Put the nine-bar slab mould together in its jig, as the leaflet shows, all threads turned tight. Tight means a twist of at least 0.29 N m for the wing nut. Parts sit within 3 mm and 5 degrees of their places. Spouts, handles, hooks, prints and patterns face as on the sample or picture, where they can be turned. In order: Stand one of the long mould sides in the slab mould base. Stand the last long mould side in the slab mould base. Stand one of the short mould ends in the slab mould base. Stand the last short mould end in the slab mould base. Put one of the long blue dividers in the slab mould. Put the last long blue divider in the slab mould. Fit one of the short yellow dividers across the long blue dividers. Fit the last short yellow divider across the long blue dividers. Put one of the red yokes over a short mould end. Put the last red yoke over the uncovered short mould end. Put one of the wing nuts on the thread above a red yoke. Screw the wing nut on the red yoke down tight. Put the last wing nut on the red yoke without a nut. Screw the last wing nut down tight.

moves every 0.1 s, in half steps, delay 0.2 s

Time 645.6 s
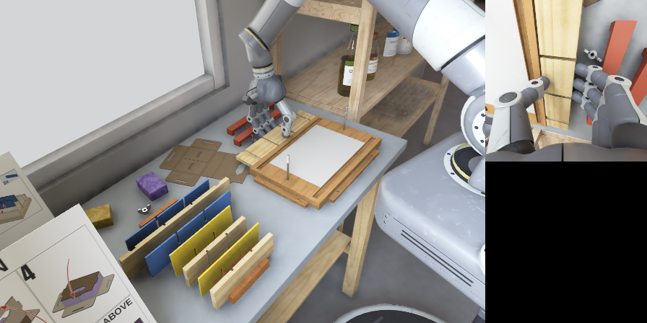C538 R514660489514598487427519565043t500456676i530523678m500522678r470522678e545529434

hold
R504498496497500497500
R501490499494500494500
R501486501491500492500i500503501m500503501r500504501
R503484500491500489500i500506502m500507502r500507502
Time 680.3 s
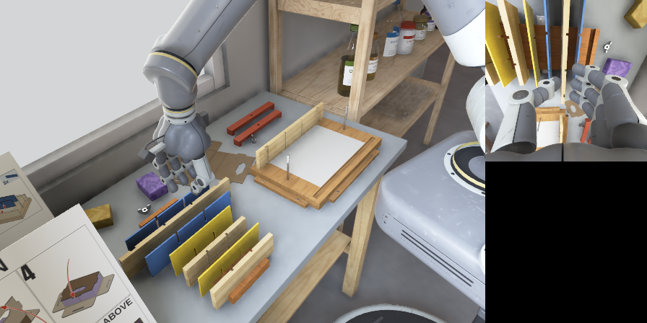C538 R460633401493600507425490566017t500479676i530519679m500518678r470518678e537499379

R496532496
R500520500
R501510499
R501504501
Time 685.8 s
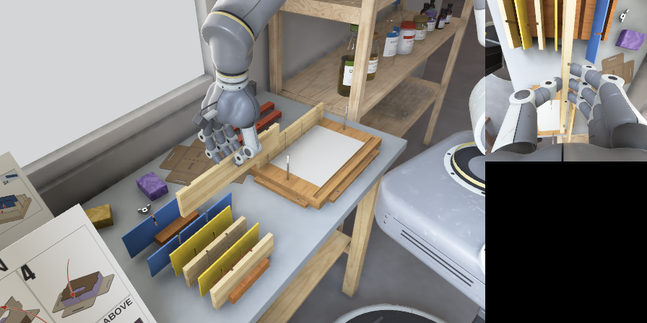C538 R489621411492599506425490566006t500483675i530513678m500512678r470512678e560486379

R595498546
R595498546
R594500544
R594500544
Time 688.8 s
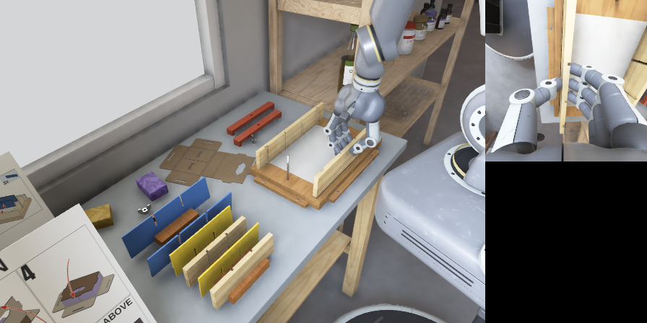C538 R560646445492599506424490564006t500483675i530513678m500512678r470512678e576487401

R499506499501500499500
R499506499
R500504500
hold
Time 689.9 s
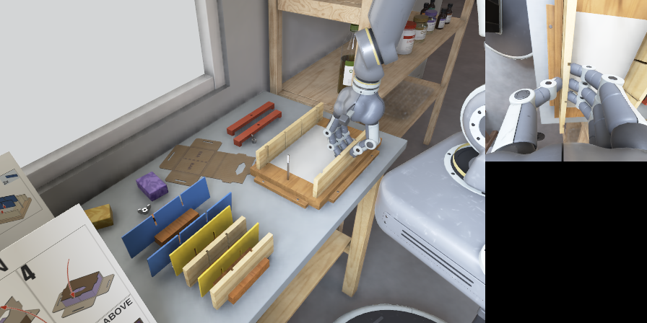C538 R560647445492599506424490564006t500483675i530513678m500512678r470512678e576488403

R500484500t500498500i500504500m500504500r500504500
R501476499
R501472499
R500472500i500502500m500503500r500503500
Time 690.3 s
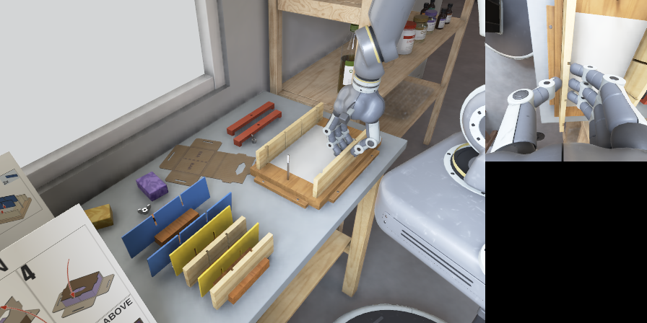C538 R560645446492599507424490564012t500480676i530516678m500515678r470514678e576487401

R500482500
R500494500
Ri500501500
Rr500501500
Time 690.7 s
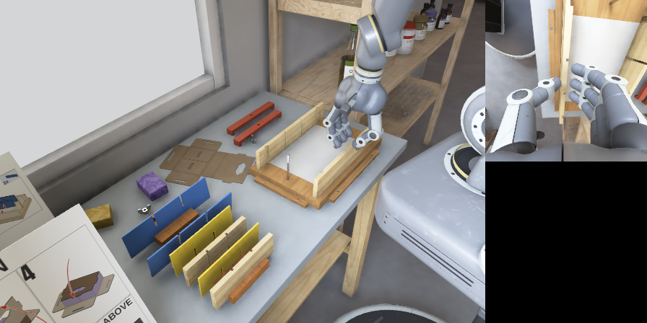C538 R560640445492599507424490564016t500479676i530518678m500518678r470518678e578485395

R500498500i500499500m500499500r500499500
R499488499t500504499i500498499m500497499r500498499
R494474497500494500500t500501500i500499500m500499500r500499500
R479466482500476500500t500504498i500498499m500498499r500498499
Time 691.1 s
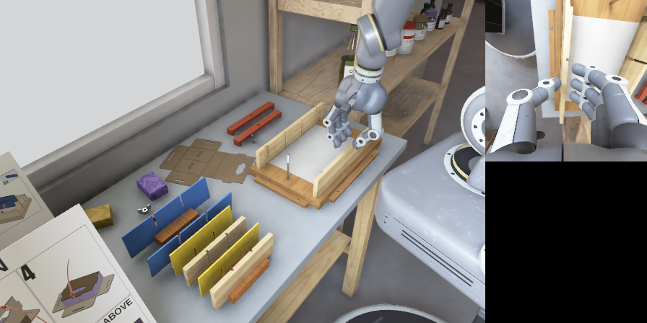C538 R560640445492599506424490564016t500479676i530518678m500518678r470518678e578485395

R461464468500456500500t500500501i500500501m500501500r500500501
R446478455500440500500
R437494450499430499500t500499501m500501500r500501500
R434500447499426499500
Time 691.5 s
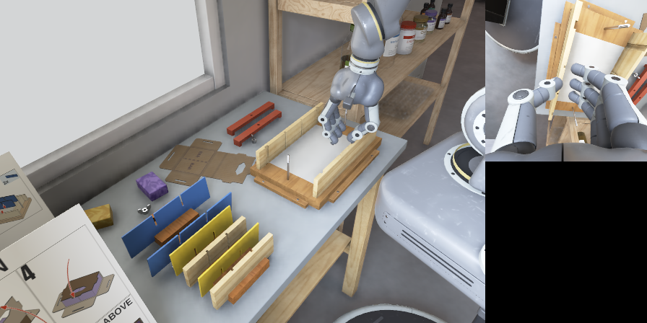C538 R554632440491599505411490544013t500481675i530517678m500517678r470517678e581482387

R433500446500426500500
R433500446499426501500
R434500447499426501500
R434500447499426501500
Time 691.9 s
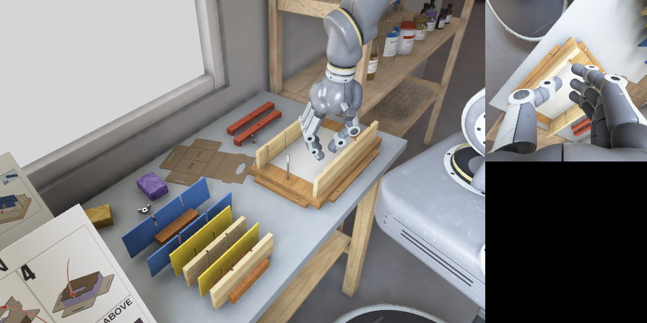C538 R539632428491600500401491489014t500480676i530518679m500518678r470518678e580482385

R433500446499426501500
R433500446499426501500
R432500447499428501500
R433500446500426500500e463510503
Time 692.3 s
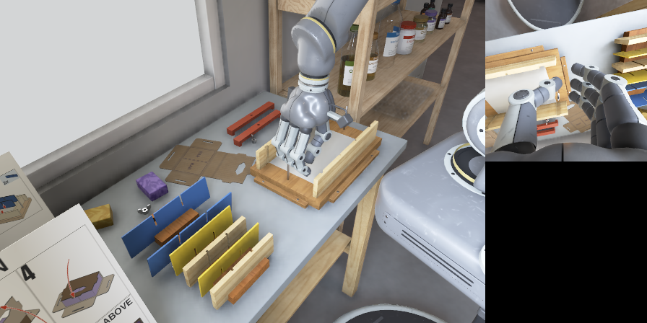C538 R524632416493600494423491436014t500480676i530518679m500518678r470518678e575483385

R433500446500426500500
R433500446499428501500
R433500446499426501500
R433500446499426501500
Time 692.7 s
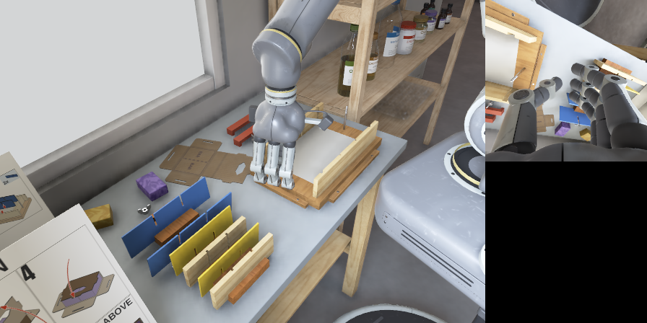C538 R509632404498600491470491405014t500480676i530518679m500518678r470518678e567485386

R433500446499426501500
R433500446500428500500
R433500446500428500500
R434508447499428501500
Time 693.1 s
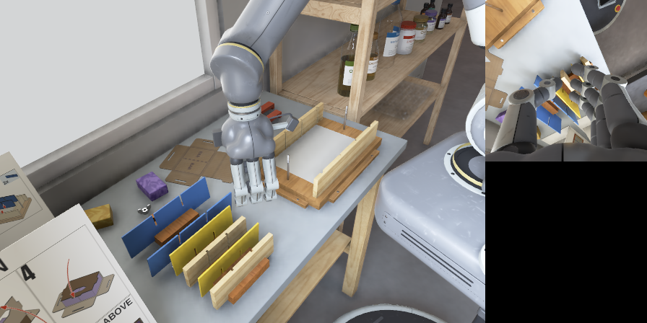C538 R494632392503600491527490404014t500480676i530518679m500518678r470518678e558489389

R440518450499434501500e445532502
R460532467500456500500
R481542482501478501500
R496536496500492503500
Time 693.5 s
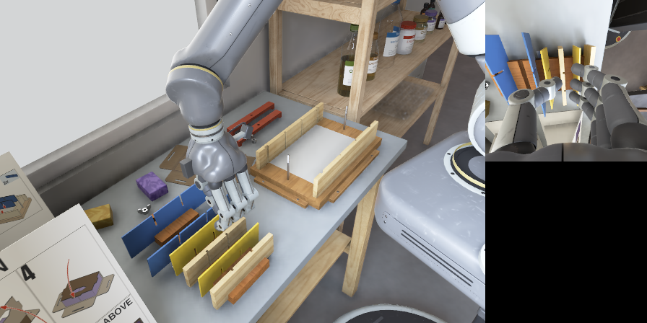C538 R481635380508599493571490430014t500480676i530518679m500518678r470518678e546495390

R501524501
R501510501
R500504500
hold
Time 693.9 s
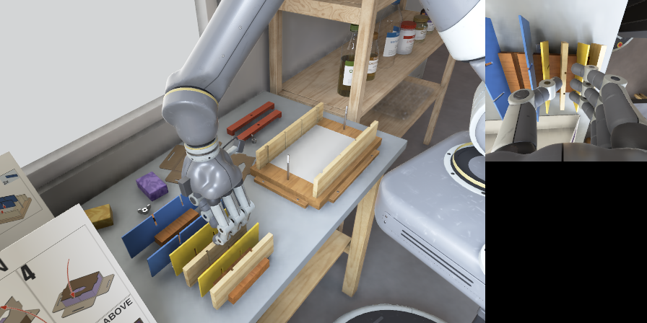C538 R480642379508600494575490435014t500480676i530518679m500518678r470518678e540500391

hold
hold
R500510500
R499520501
R499526501
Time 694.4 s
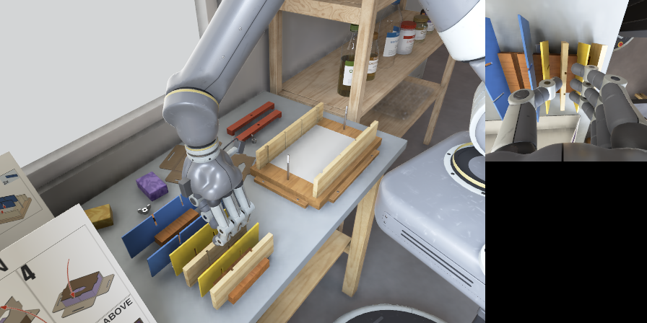C538 R479643379507600494575491434014t500480676i530518679m500518678r470518678e540500391

R499528501
R501524501
R500518500
R500510500
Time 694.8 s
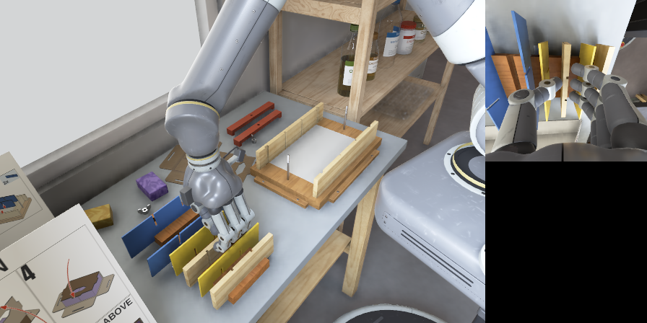C538 R479649379507600494575490434014t500480676i530518679m500518678r470518678e537503392

hold
R501502501
Rt500499500
hold
Rm500500501r500500501
Rt500503501i500495500m500497501r500497501
Rt500504500i500494499m500496500r500496500
Rt500505500i500494499m500494499r500494499
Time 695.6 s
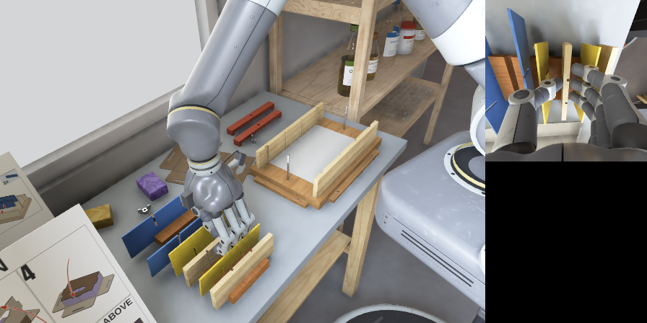C538 R479650379507600494575491434013t500481676i530518679m500518678r470518678e535504393

Rt500500499i500499500m500494500r500498500
Rt500504498i500497499m500498499r500498499
Rt500512495i500494498m500495498r500495498
Rt500519492i500490496m500492496r500491496
Rt500520491i500490496m500491496r500490496
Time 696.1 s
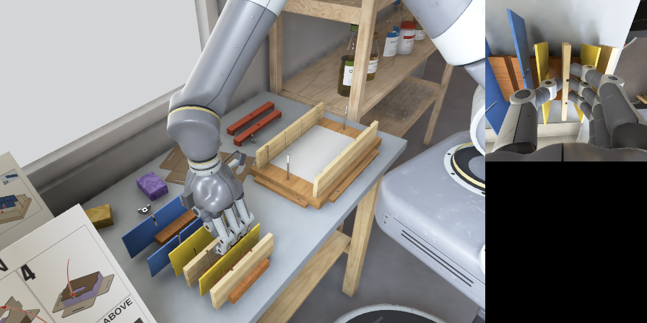C538 R479650380507600494575491434008t500482676i530514679m500514679r470515678e535504393

R500498500i500489496
R500488500
R500476500t500518492
R500458500
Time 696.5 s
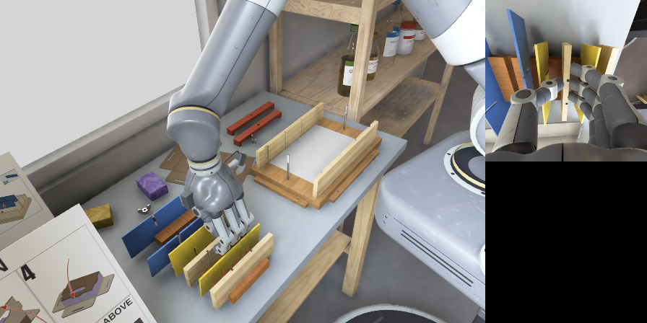C538 R479650380507600494575490434006t500484675i530513678m500514678r470514678e535504393

R500442500
R500432500
R500430500
R500446500
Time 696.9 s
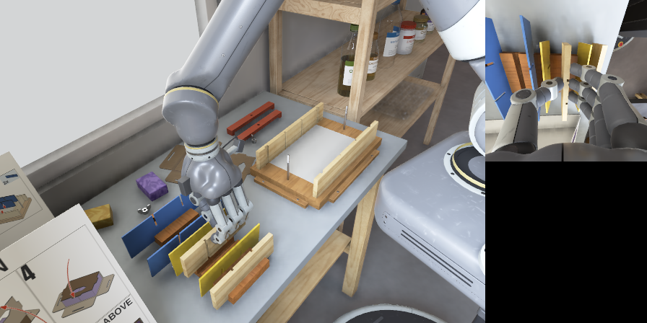C538 R479640379507600494575491434006t500484675i530513678m500514678r470514678e540500392

R500468500
R500484500
hold
hold
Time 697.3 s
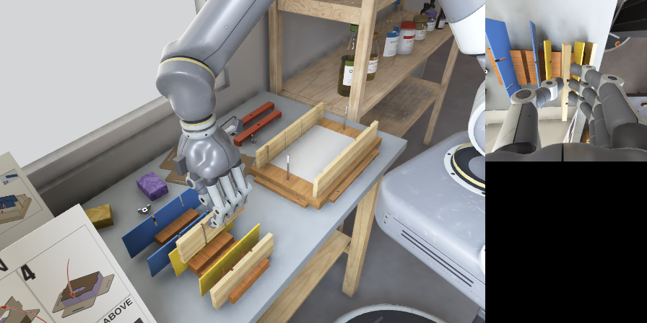C538 R479630380507600494575491434006t500484675i530513678m500514678r470514678e547495390

hold
R501486501500502500500
R506472508500504500500
R520466528500512500500
R537470553500522500500
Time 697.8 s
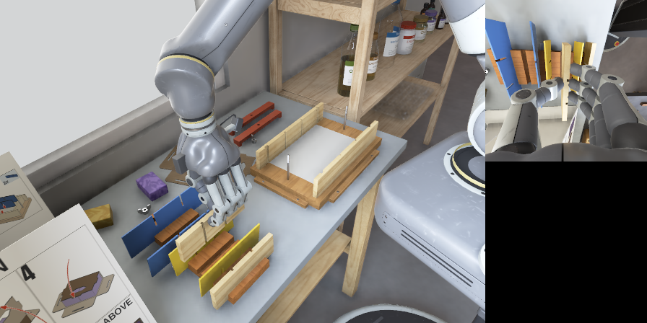C538 R479628380507600494574490434006t500484675i530513678m500514678r470514678e548494389

R549482576500530500500
R556492586499534499500
R558498590499536499500e537486505
R559500591500536500500
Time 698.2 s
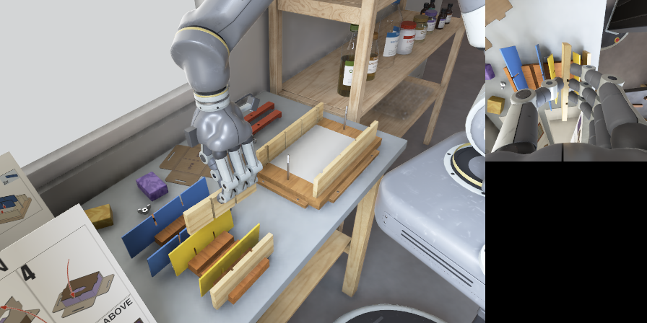C538 R487622390506600493563491423006t500484675i530513678m500514678r470514678e557489389

R562500588500536500500
R562500588500538500500
R562500588501538499500
R562498586501536499500
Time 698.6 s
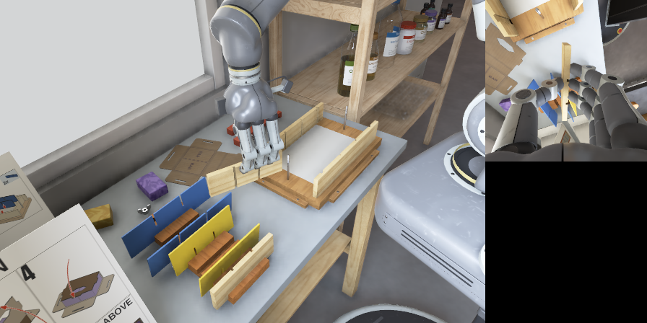C538 R500622410503600491540490409006t500484675i530513678m500514678r470514678e566487391

R566500581500534500500
R569500581500536500500
R572500581501536499500
R574500578501536499500
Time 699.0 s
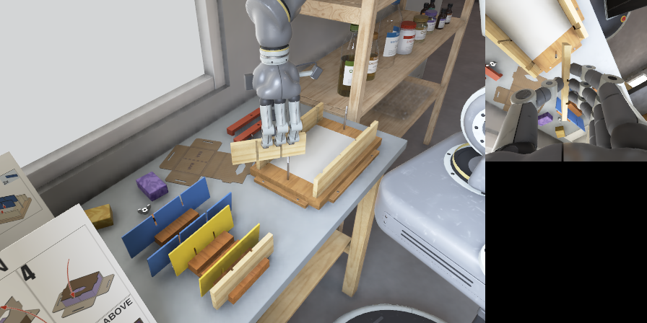C538 R514622429501599490512490401006t500484675i530513678m500514678r470514678e572486394

R574500576500536500500
R576498574500536500500
R579498571501534499500
R580500570501534499500
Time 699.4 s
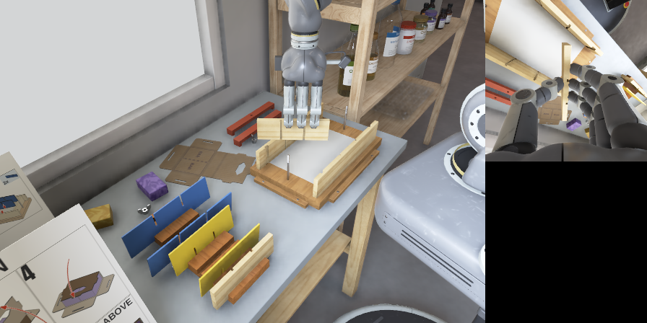C538 R530622447498599490484490402006t500484675i530513678m500514678r470514678e577486398

R580500570501536499500
R580500570500536500500
R580500570500534500500e510510527
R577502567501534499500
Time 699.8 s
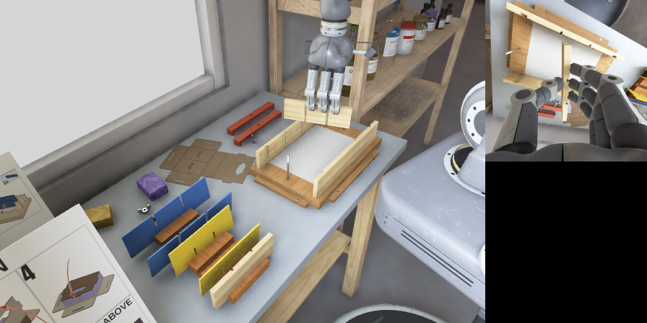C538 R548622463496599491458490410006t500484675i530513678m500514678r470514678e581487403

R564516557501528499500
R549532542500522500500
R527536524500512500500
R509528508
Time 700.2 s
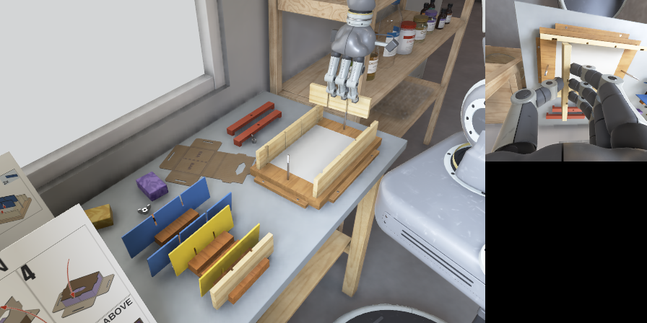C538 R564624477493599492437490423006t500484675i530513678m500514678r470514678e584490410

R499514499501500499500
R497504497
R499502499
hold
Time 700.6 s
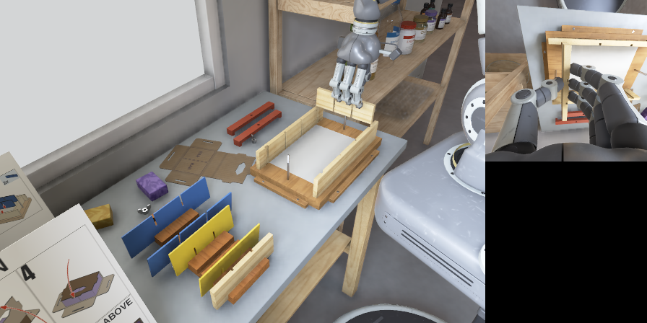C538 R568630480493599492433489427006t500484675i530513678m500514678r470514678e584493415

hold
hold
hold
R500500500499500499500
R500502503497500497500
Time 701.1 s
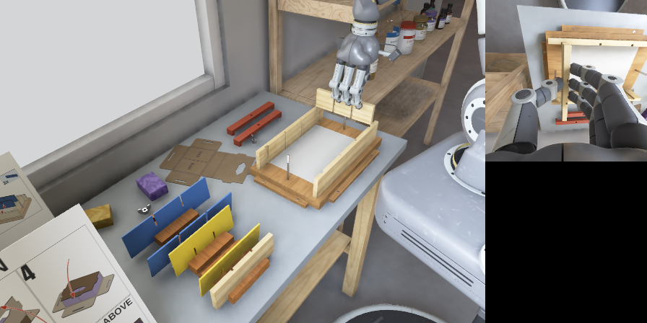C538 R567630480493599492433490426006t500484675i530513678m500514678r470514678e584493415

R500506503
R500508500
R500506500
R499504501
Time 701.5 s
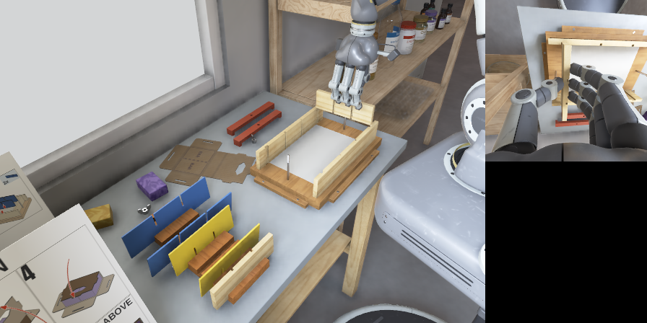C538 R567631480495599491433490427006t500484675i530513678m500514678r470514678e583494416

R499506501
R500506500501500501500
R501504499503500503500
R501500499
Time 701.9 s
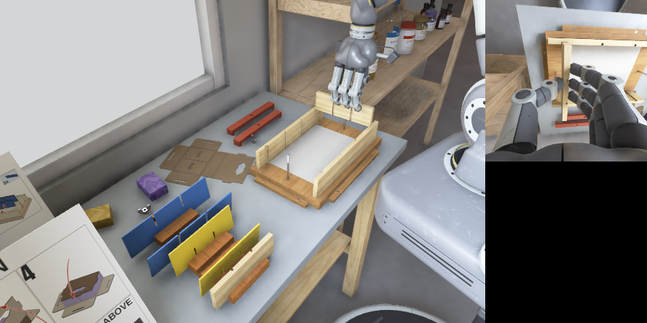C538 R567633480495599491433490427006t500484675i530513678m500514678r470514678e583494417

hold
hold
R500510500
R500522500
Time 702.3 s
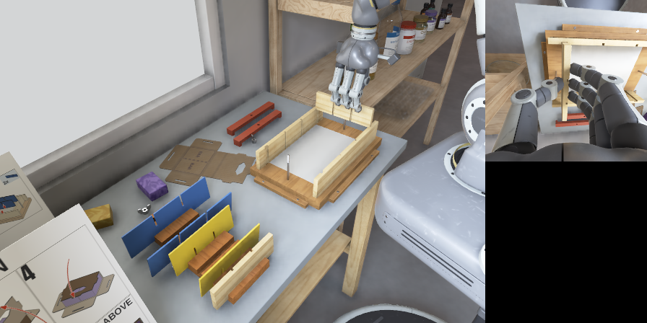C538 R567633480493599492433490427006t500484675i530513678m500514678r470514678e583494417

R500532500
R501536499
R501536499
R500536500
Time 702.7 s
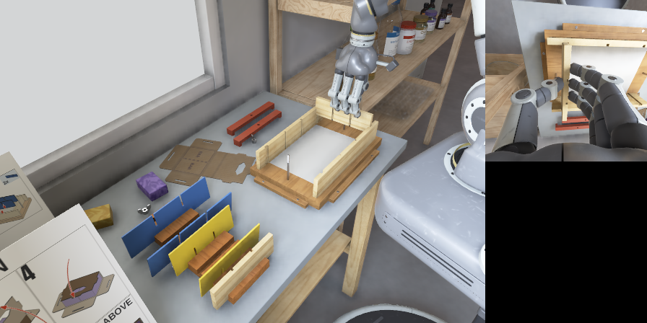C538 R567638480494599492433490426006t500484675i530513678m500514678r470514678e583496420

R500528500
R501518499
R501508499
R500504500
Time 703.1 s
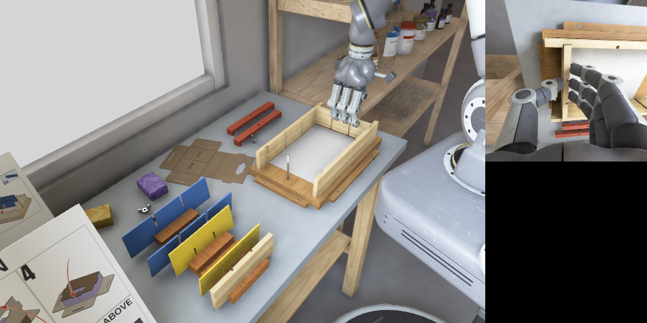C538 R567645480494599492433490427006t500484675i530513678m500514678r470514678e582499424

hold
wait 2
Rt500509496i500494497m500495498r500495498
R500498500t500499500i500499500m500499500r500499500
R500496500t500498500i500502500m500501500r500501500
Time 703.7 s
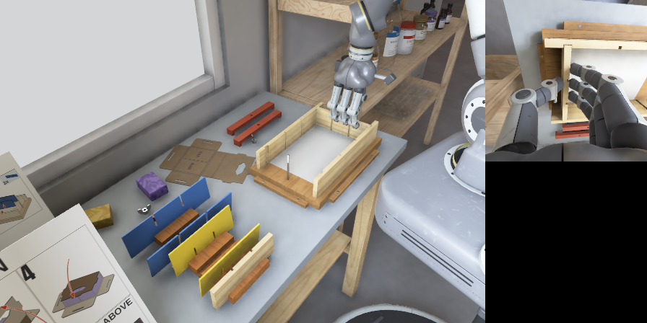C538 R567646480493599492433490426006t500484675i530513678m500514678r470514678e582500425

R500492500t500498500i500503500m500503500r500503500
R500484500t500497500i500504500m500504500r500504500
R500476500
R500472500i500504500m500503500
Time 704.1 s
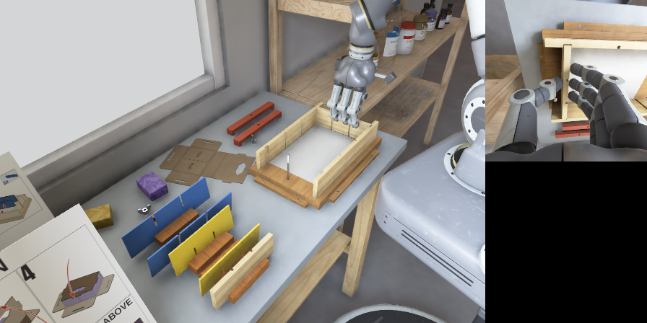C538 R567645480493599492433490427011t500481676i530515678m500516678r470516678e582500425

R500472500i500502500r500501500
R500482500
hold
hold
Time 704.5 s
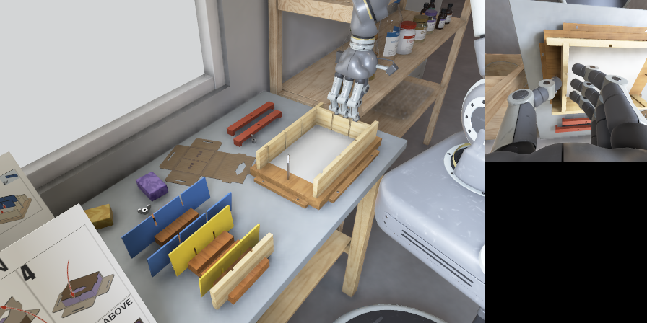C538 R567639480493600493433490426017t500479676i530519678m500519678r470519678e583497421

R499488499t500501500i500499500m500499500r500499500
R493474493500504500500m500498500
R476470476500512500500
R456472457500520500500
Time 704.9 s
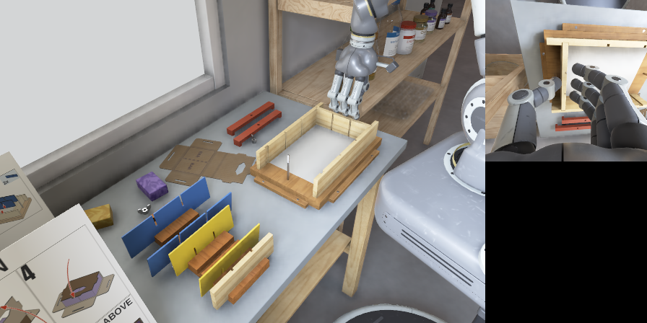C538 R567637480493599492433490427016t500479676i530519678m500519678r470518678e583496420

R436482440500528500500i500499500
R426494430500534500500
R426500427500536500500
R426500427500534500500e468486455
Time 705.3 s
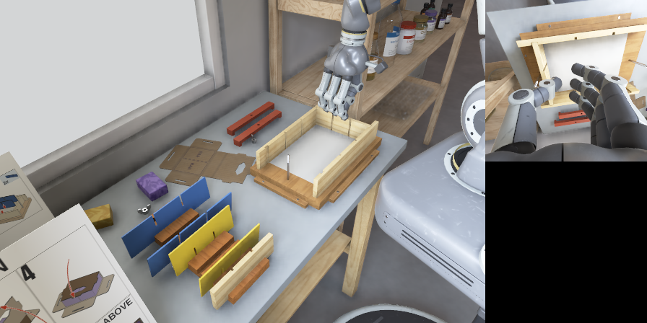C538 R556632469492600494421490440014t500480676i530518678m500517678r470518678e581491411

R424500426500534500500
R423500427499536501500
R424500429499536501500
R427500429500534500500
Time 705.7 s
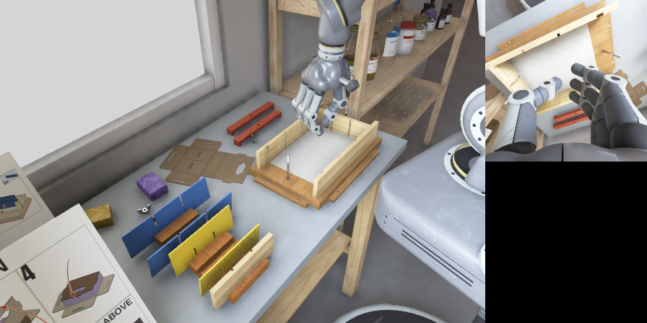C538 R539632453491600497407491463014t500480676i530517678m500517678r470518678e574487401

R427498426500534500500
R428500422499534501500
R433500420499534501500
R438500417499534501500
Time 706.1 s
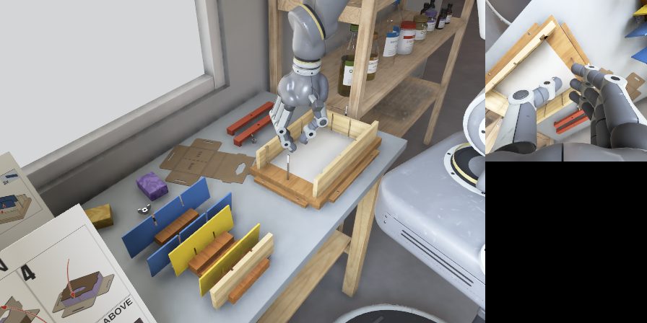C538 R523632437491600499401491489014t500480676i530517678m500517678r470518678e569486392

R442498413500532500500
R445498410500532500500
R452500409499530501500
R457502407499530501500
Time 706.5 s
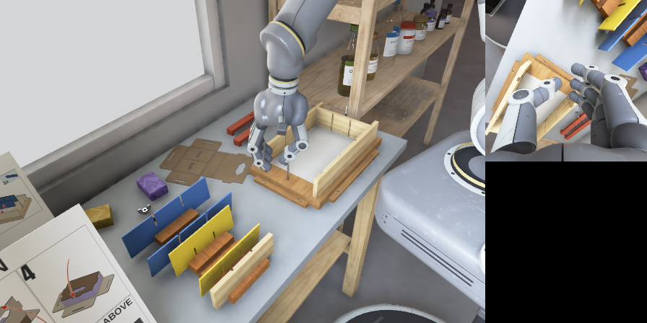C538 R509632418491600502401491514014t500480676i530517678m500517678r470518678e564485383

R461500403499530501500
R464500400500528500500
R468500401500526500500
R471500401499526501500e490504451
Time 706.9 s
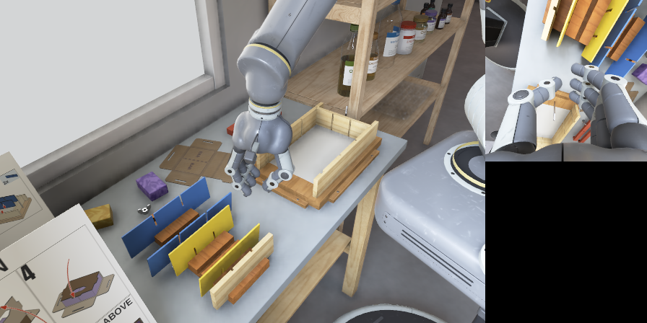C538 R499632397491600504407490536014t500480676i530517678m500517678r470518678e561485373

R469500400499526501500
R469500400499526501500
R469508406500526500500
R474520415499522499500
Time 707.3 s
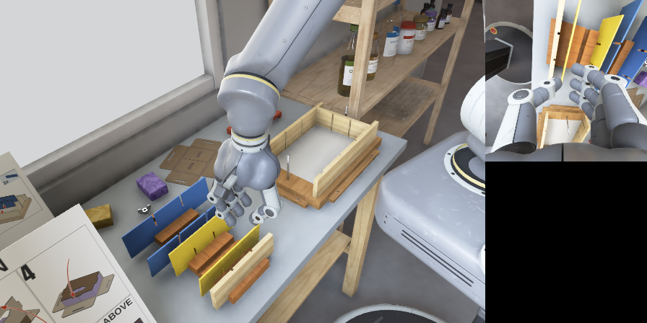C538 R492632375492599506416490554014t500480676i530517678m500517678r470518678e559486362

R482534444497514500500
R491542475499506501500
R499534493499502501500
R501520499
